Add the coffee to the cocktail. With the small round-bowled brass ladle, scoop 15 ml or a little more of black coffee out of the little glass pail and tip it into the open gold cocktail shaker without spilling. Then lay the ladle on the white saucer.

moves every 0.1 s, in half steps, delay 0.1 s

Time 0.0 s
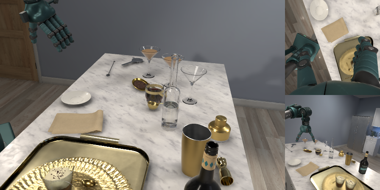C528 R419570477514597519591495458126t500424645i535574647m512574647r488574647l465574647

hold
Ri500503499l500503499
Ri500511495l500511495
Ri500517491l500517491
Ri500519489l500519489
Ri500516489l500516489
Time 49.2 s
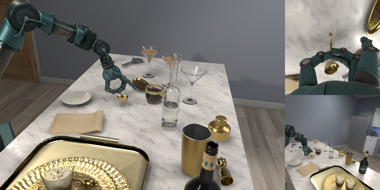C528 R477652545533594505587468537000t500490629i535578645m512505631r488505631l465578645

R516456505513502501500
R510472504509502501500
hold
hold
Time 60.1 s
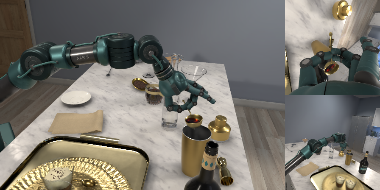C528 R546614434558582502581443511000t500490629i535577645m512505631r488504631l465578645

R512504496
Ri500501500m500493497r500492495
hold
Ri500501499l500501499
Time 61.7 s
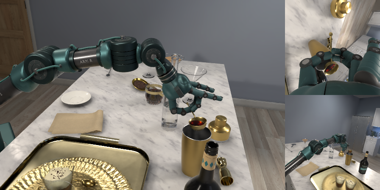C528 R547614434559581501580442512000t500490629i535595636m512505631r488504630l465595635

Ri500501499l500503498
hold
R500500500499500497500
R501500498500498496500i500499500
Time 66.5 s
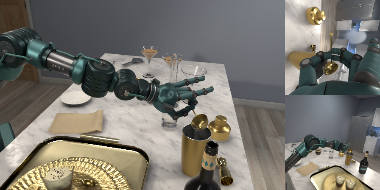C528 R547611433589543519543410502000t500490629i535595636m512505631r488504631l465593637

R500498500496498514500
R500496500496500510500
hold
R500500500499500502500
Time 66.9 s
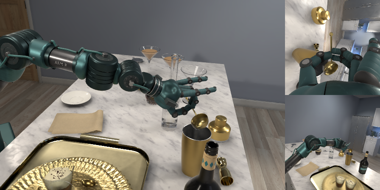C528 R547610433584551518551414505000t500490629i535595636m512505631r488504631l465593637

hold
hold
R500498500
hold
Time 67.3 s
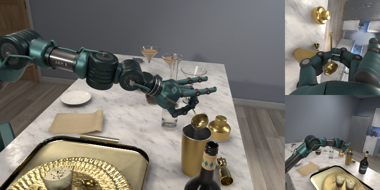C528 R547610433584551518552414505000t500490629i535595636m512505631r488504631l465593637

hold
hold
hold
R491496506499500502500
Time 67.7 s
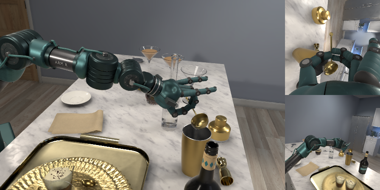C528 R547610433584551518551414505000t500490629i535595636m512505631r488504631l465593637

R480494513
R464490527498502503500
R451490537497504505500
R432486552496504507500
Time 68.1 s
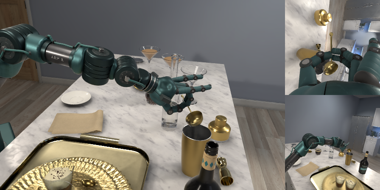C528 R542609437583553517553415505000t500490629i535595636m512505631r488504631l465593637

R417492557495504508500
R410498564495506508500
R410504564495506508500
R409510570496504510500
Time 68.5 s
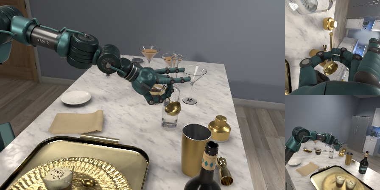C528 R526608449581557512557418506000t500490629i535595636m512505631r488504631l465593637

R409514570496504510500
R412518572496504510500
R414520576497504508500
R420524575497502508500
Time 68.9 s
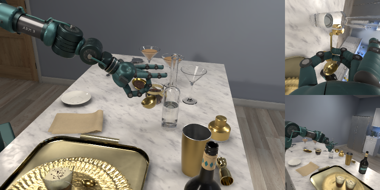C528 R505611466578562508562422506000t500490629i535595636m512505631r488504631l465593637

R420526575496500510500
R421526578496500510500
R423528577496500510500
R424530580495498508500
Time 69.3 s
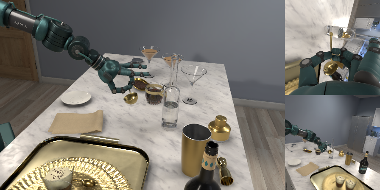C528 R490617481574567507566426507000t500490629i535595636m512505631r488504631l465593637

R424532580495498508500
R424532580496498507500
R424532580497498508500
R424532580497496508500
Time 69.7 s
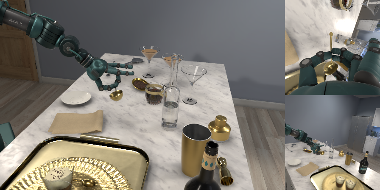C528 R476623496571570506569429510000t500490629i535595636m512505631r488504631l465593637

R425532578496496507500
R422534579496494507500
R425534578496494507500
R425534578497494505500
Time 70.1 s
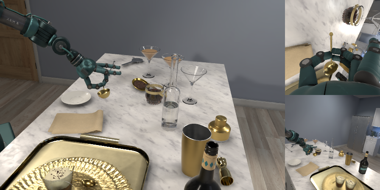C528 R461629512568573506572432514000t500490629i535595636m512505631r488504631l465593637

R425534578497494505500
R423534577497494505500
R421534578495494504500
R422534576496494502500
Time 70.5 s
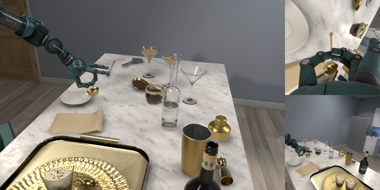C528 R445636528565575507573435518000t500490629i535595636m512505631r488504631l465593637

R422536576496492502500
R424536573496492502500
R426534569496494502500
R437528560497494501500
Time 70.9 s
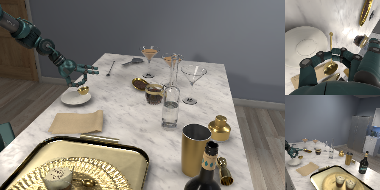C528 R430644544564576508573436524000t500490629i535595636m512505631r488504631l465593637

R449524548
R463518533500496500500
R475512522
R488506511
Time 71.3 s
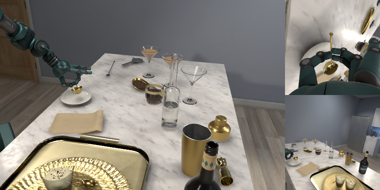C528 R420648553564576509572436526000t500490629i535595636m512505631r488504631l465593637

hold
R500500500
hold
R500500500
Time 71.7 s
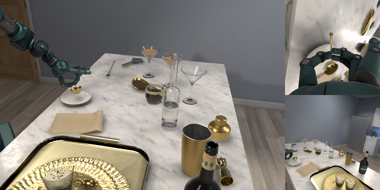C528 R419649554564576509572436527000t500490629i535595636m512505631r488504631l465593637

hold
hold
R500502500
hold
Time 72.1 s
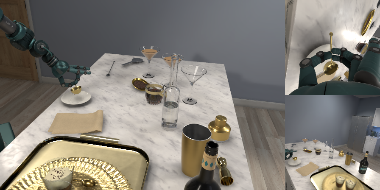C528 R419649554564576509572436527000t500490629i535595636m512505631r488504631l465593637

hold
hold
R502502501498500503500
R502504501496500507500
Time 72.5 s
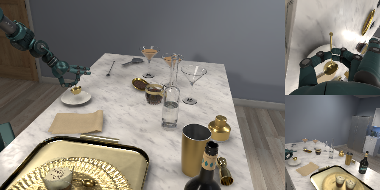C528 R419649554563577509573437527000t500490629i535595636m512505631r488504631l465593637

R503508499495502511500
R500510500495502516500
R502512501493502522500
R502516501493504526500
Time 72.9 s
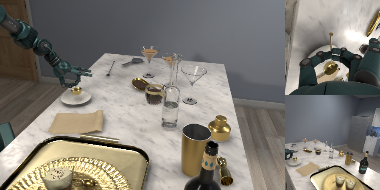C528 R419651554557582506578444528000t500490629i535595636m512505631r488504631l465593637

R503518499492504528500
R502518501492504528500
R503516502492502528500
R502516501491504525500
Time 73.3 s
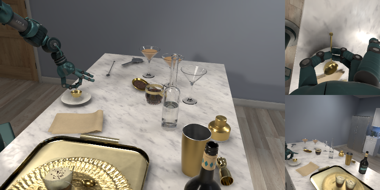C528 R420655554537593499589464528000t500490629i535595636m512505631r488504631l465593637

R503512499493502519500
R500510500496502514500
R503508499497502512500
R500506500497502508500
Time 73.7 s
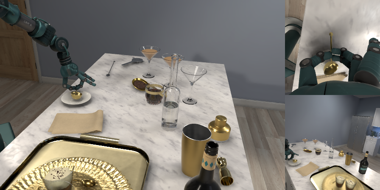C528 R419657554527596496593475528000t500490629i535595636m512505631r488504631l465593637

hold
R500502500499500502500
hold
R500500500
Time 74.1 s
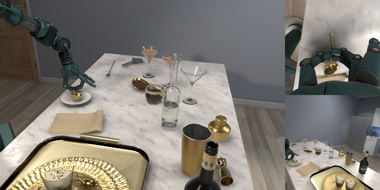C528 R420658554524597495594478527000t500490629i535595636m512505631r488504631l465593637

hold
hold
Rt500503497r500500501l500504497
Rt500501499m500499500r500500501l500501499
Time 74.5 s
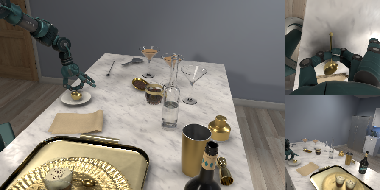C528 R420658554524597495594478528000t500490629i535595636m512505631r488505631l465594637

Rt500499500m500501500r500501500l500499500
Rl500499500
Rt500499500m500502500
Rt500499500m500502500r500502500
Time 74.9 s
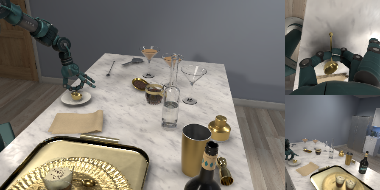C528 R420658554524597495594478528000t500489629i535595636m512506631r488505631l465589640

Rt500496500m500504500r500504500
Rt500493500i500502498m500508500r500508500l500507495
Rt500491500i500505496m500510500r500511500l500505497
Rt500492500i500506495m500509500r500509500l500510493
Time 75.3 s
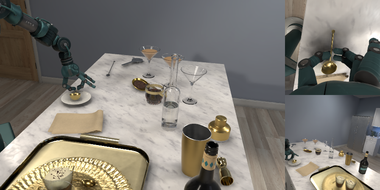C528 R420658554524597494594478528011t500484629i535597634m512513631r488513631l465592638

Rt500495500i500505496r500506500l500506496
Ri500503497l500505496
Rt500499500i500502498l500505496
Rl500505495
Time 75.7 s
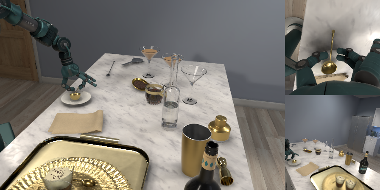C528 R420658554524597494594478528021t500479628i535601630m512518631r488518631l465599633

hold
Rl500503497
hold
hold
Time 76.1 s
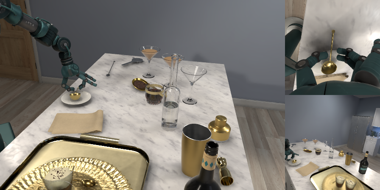C528 R420658554524597494594478528021t500479628i535602629m512519631r488518631l465599632

R500488500t500497500m500503500r500503500
R500472500t500494500m500507500r500507500
R500450500501500498500t500490500m500510500r500510500
R499430502503498495500t500488500m500511500r500511500l500504496
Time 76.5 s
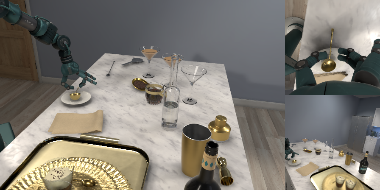C528 R420652554525597495594478528031t500475628i535602629m512524631r488524631l465600632

R497416505508490486500t500487505m500511505r500511505
R495408508512484477500t500487510m500508507r500508507
R495404508515482472500t500487514m500510512r500510512
R494404510515482472500t500487512m500511511r500511511
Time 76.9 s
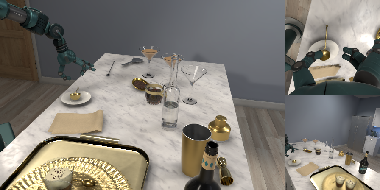C528 R419634556538592505587463533058t500461637i535602629m512537639r488537639l465600632

R495414508514482474500t500487508m500508507r500509507
R496424507512484477500t500488504m500511503r500511503
R497446505509488482500t500488501m500512501r500512501
R498466503505494489500t500489500m500513501r500513501
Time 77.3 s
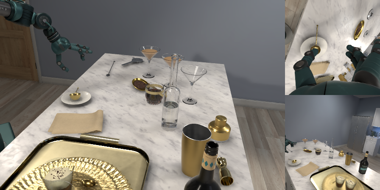C528 R418619557551584517575447539088t500445645i535602629m512551647r488552646l465600632

R499484502t500489499m500512500r500512500
R500494500501500498500t500490500m500511500r500511500
Rt500487500m500511500r500511500
R500500500t500488500m500510500r500510500
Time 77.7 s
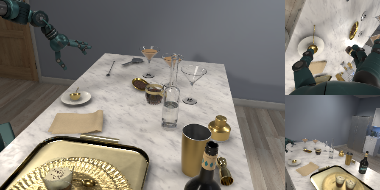C528 R418616557553583518574444539115t500433645i535602629m512567647r488567647l465600632

Rt500492500m500507500r500507500
Rt500495499
hold
hold
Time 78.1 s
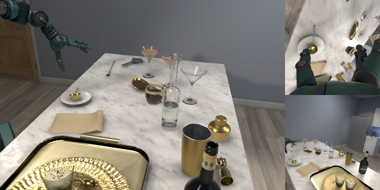C528 R418617557553583518574444539126t500426645i535602629m512574647r488574647l465600632

hold
hold
Rt500499500
hold
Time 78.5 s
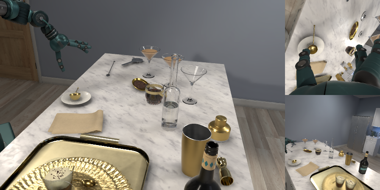C528 R418617557553583518574444539126t500424644i535602629m512574647r488574647l465600632

hold
hold
hold
hold
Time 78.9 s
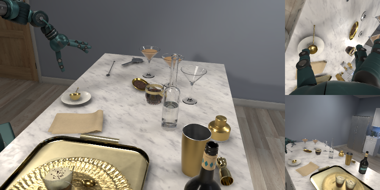C528 R418617557553583518574444539126t500424644i535602629m512574647r488574647l465600632

hold
hold
hold
hold
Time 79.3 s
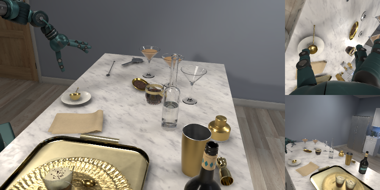C528 R418617557553583518574444539126t500424644i535602629m512574647r488574647l465600632

done
